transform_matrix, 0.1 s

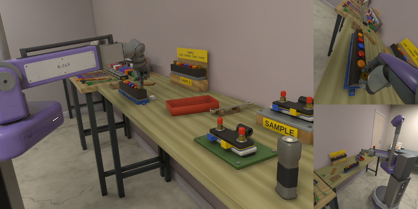R 362 579 90, 0 -1 -100, -8 100 -1, 17, tips 16 32 121, 23 63 123, 6 63 123, -8 29 69, -16 30 59. Base. Camera 671 -712 387, -17 94 -29, 99 15 -8
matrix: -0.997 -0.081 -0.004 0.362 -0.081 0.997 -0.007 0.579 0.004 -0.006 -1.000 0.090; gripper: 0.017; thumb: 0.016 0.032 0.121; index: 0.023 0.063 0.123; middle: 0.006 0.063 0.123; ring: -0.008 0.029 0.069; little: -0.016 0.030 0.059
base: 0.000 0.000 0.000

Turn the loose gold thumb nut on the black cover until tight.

matrix: -0.914 0.406 0.002 0.362 0.406 0.914 -0.004 0.580 -0.003 -0.003 -1.000 0.091; gripper: 0.002; thumb: 0.016 0.044 0.118; index: 0.022 0.057 0.122; middle: 0.006 0.055 0.120; ring: -0.008 0.028 0.066; little: -0.016 0.031 0.058
